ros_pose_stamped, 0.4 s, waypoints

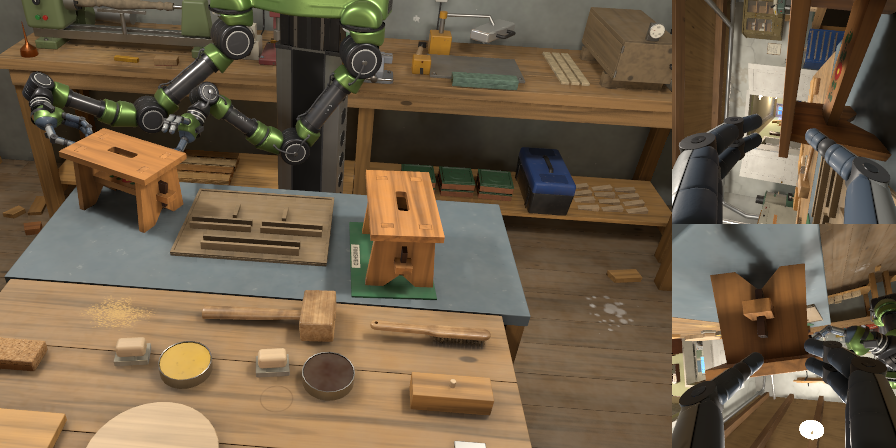R 601 -480 1034, 13 92 -38, -99 15 4, 45, tips 0 -31 145, 12 30 146, -12 31 146. L 539 -222 1049, 99 1 11, 11 -1 -99, 47, tips 0 32 145, 12 -32 147, -12 -32 147. Base. Camera 1951 661 1882, -80 -21 -57, -28 96 4
right_pose: {position: {x: 0.6009, y: -0.4800, z: 1.0341}, orientation: {x: -0.533, y: 0.638, z: 0.374, w: 0.411}}
right_gripper: {position: 0.0446}
right_thumb: {thumb_x: 0.0000, thumb_y: -0.0313, thumb_z: 0.1451}
right_index: {index_x: 0.0115, index_y: 0.0301, index_z: 0.1463}
right_middle: {middle_x: -0.0115, middle_y: 0.0306, middle_z: 0.1463}
left_pose: {position: {x: 0.5387, y: -0.2216, z: 1.0486}, orientation: {x: -0.478, y: 0.467, z: -0.526, w: 0.526}}
left_gripper: {position: 0.0471}
left_thumb: {thumb_x: 0.0000, thumb_y: 0.0324, thumb_z: 0.1450}
left_index: {index_x: 0.0115, index_y: -0.0320, index_z: 0.1465}
left_middle: {middle_x: -0.0115, middle_y: -0.0317, middle_z: 0.1467}
base: {forward: 0.0000, left: 0.0000, turn_left: 0.000}

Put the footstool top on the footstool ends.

right_pose: {position: {x: 0.5960, y: -0.4893, z: 1.0357}, orientation: {x: -0.533, y: 0.636, z: 0.375, w: 0.414}}
right_gripper: {position: 0.0451}
right_thumb: {thumb_x: 0.0000, thumb_y: -0.0318, thumb_z: 0.1452}
right_index: {index_x: 0.0115, index_y: 0.0311, index_z: 0.1462}
right_middle: {middle_x: -0.0115, middle_y: 0.0314, middle_z: 0.1463}
left_pose: {position: {x: 0.5333, y: -0.2166, z: 1.0528}, orientation: {x: -0.478, y: 0.466, z: -0.526, w: 0.527}}
left_gripper: {position: 0.0478}
left_thumb: {thumb_x: 0.0000, thumb_y: 0.0326, thumb_z: 0.1451}
left_index: {index_x: 0.0115, index_y: -0.0321, index_z: 0.1464}
left_middle: {middle_x: -0.0115, middle_y: -0.0324, middle_z: 0.1466}
base: {forward: -0.0001, left: 0.0004, turn_left: 0.000}
